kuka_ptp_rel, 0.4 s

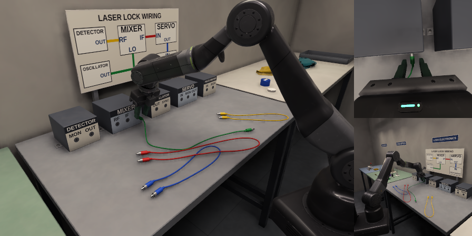R joints -43 51 58 -8 52 23, 635 418 58, 32 15 -94, 41 -91 0, 34. Torso joints 382. Base. Camera -213 598 462, 83 -33 -44, -37 -93 0

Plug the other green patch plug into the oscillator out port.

PTP_REL {A1 0.51, A2 -10.32, A3 14.12, A4 -6.72, A5 -0.54, A6 20.05}
